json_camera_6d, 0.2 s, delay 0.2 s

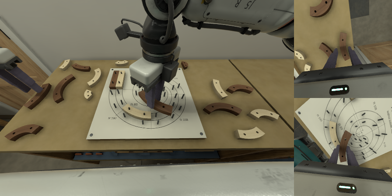R 24 9 337, 1 60 80, 62 -63 46, 28. L -494 -39 421, 0 60 80, -100 -2 1, 44. Base. Head -2 53. Camera 366, 0 -60 -80
{"right": {"position": [0.024, 0.009, 0.337], "rotation": [-0.782, -0.493, 0.380, 0.623, -0.630, 0.464], "gripper": 0.028}, "left": {"position": [-0.494, -0.039, 0.421], "rotation": [-0.025, 0.798, -0.602, -1.000, -0.020, 0.015], "gripper": 0.044}, "base": [0.000, 0.000, 0.000], "head": [-0.035, 0.924]}

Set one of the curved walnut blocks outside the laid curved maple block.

{"right": {"position": [-0.046, 0.045, 0.320], "rotation": [-0.917, -0.317, 0.240, 0.398, -0.732, 0.553], "gripper": 0.016}, "left": {"position": [-0.494, -0.039, 0.421], "rotation": [-0.025, 0.798, -0.602, -1.000, -0.020, 0.016], "gripper": 0.044}, "base": [0.000, 0.000, 0.000], "head": [-0.036, 0.924]}
